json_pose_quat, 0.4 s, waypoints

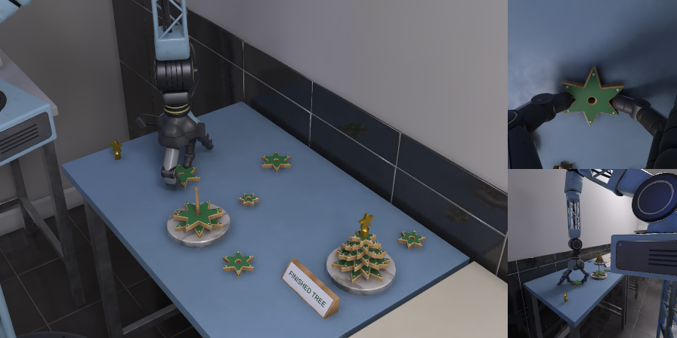R 486 -126 11, 0 0 -100, 91 42 0, 56, tips 0 -40 163, 30 123 159, 0 39 166, -30 124 157. Camera -444 -1141 971, 63 53 -57, 64 -77 -1
{"arm": {"position": [0.486, -0.126, 0.011], "rotation": [0.002, -0.540, -0.842, 0.000], "gripper": 0.056, "thumb": [0.000, -0.040, 0.163], "index": [0.030, 0.123, 0.159], "middle": [0.000, 0.039, 0.166], "ring": [-0.030, 0.124, 0.157]}}

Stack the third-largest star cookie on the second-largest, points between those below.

{"arm": {"position": [0.486, -0.126, 0.012], "rotation": [0.001, -0.540, -0.842, 0.001], "gripper": 0.047, "thumb": [0.000, -0.035, 0.158], "index": [0.030, 0.125, 0.156], "middle": [0.000, 0.034, 0.161], "ring": [-0.030, 0.124, 0.158]}}
